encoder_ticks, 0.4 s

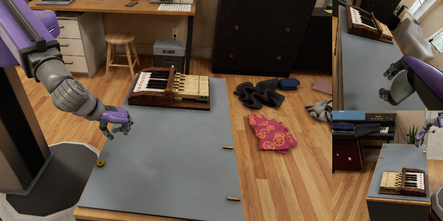R joints 39 67 10 41 -67 -99, 474 -200 122, 2 0 -100, 74 67 1, 31, tips 15 24 122, 24 71 123, 6 71 123, -8 31 79, -18 32 70. Torso joints 688. Base. Camera 699 -758 663, -9 79 -61, 99 12 0
2497,2810,10,2518,1290,927,31,15,24,122,24,71,123,6,71,123,-8,31,79,-18,32,70,688,0,0,2048

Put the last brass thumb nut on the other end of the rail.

2594,2783,24,2480,1193,767,31,15,24,122,23,70,123,6,71,123,-8,31,78,-17,32,70,688,0,0,2048
